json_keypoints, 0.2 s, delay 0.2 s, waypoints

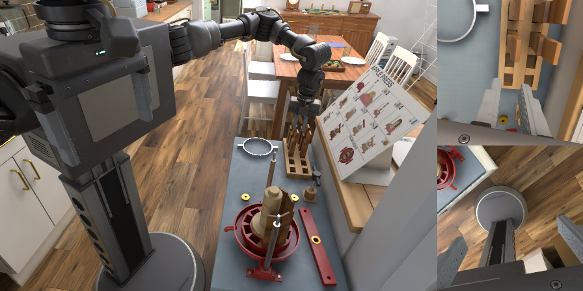R 341 -183 1316, 0 0 -100, 0 -100 0, 110. L 431 562 959, 1 0 -100, 96 27 1, 22. Base. Camera 607 -345 1502, -42 68 -60, 85 53 1
{"right": {"points": [340.4, -183.0, 1436.2, 340.7, -117.7, 1316.3, 340.6, -247.7, 1316.0]}, "left": {"points": [429.6, 562.3, 1078.8, 450.8, 567.4, 958.9, 410.4, 556.2, 958.7]}, "base": [0.0, 0.0, 0.000]}

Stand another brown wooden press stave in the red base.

{"right": {"points": [340.9, -182.4, 1435.4, 341.0, -117.1, 1315.5, 341.0, -247.1, 1315.2]}, "left": {"points": [421.5, 598.7, 1056.8, 440.8, 607.0, 936.8, 402.3, 590.3, 936.8]}}
